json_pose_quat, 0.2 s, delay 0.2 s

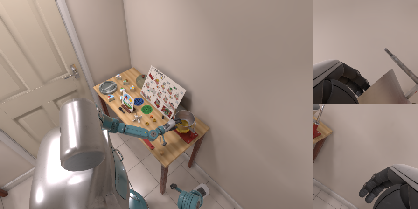R 458 -164 290, -2 2 -100, 95 32 -2, 40, tips 16 20 124, 24 75 125, 7 75 125. L 552 339 144, 72 28 -63, -58 -25 -77, 32, tips 15 -24 124, 23 -71 125, 6 -71 125. Base. Camera 211 -335 1211, 17 64 -75, 97 -25 0
{"right": {"position": [0.458, -0.164, 0.290], "rotation": [0.015, -0.583, -0.813, 0.000], "gripper": 0.040, "thumb": [0.016, 0.020, 0.124], "index": [0.024, 0.075, 0.125], "middle": [0.007, 0.075, 0.125]}, "left": {"position": [0.552, 0.339, 0.144], "rotation": [0.352, -0.750, 0.503, -0.244], "gripper": 0.032, "thumb": [0.015, -0.024, 0.124], "index": [0.023, -0.071, 0.125], "middle": [0.006, -0.071, 0.125]}, "base": [0.000, 0.000, 0.000]}

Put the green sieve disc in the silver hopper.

{"right": {"index": [0.024, 0.074, 0.125]}, "left": {"position": [0.519, 0.377, 0.176], "rotation": [0.316, -0.792, 0.480, -0.204], "gripper": 0.020, "thumb": [0.016, -0.030, 0.123], "index": [0.023, -0.069, 0.124], "middle": [0.006, -0.068, 0.124]}}
